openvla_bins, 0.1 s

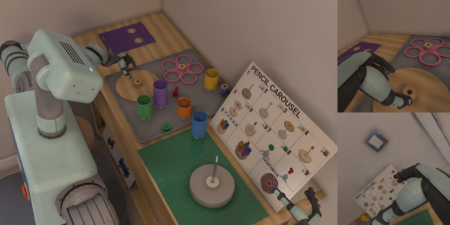R 284 181 838, -22 -69 69, 91 11 40, 81, tips 13 -10 103, 18 89 104, 3 90 105. L -153 -174 1517, 53 64 55, -22 73 -64, 37, tips 13 -5 104, 13 -73 105, 5 -36 62. Base. Camera 1116, 1 -66 -75

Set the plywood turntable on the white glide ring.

128 128 128 128 128 128 255 128 128 128 128 128 128 128 128 128 127 130 133 130 127 125 119 128 128 128 128 128 128 128 128 128 128 128 128
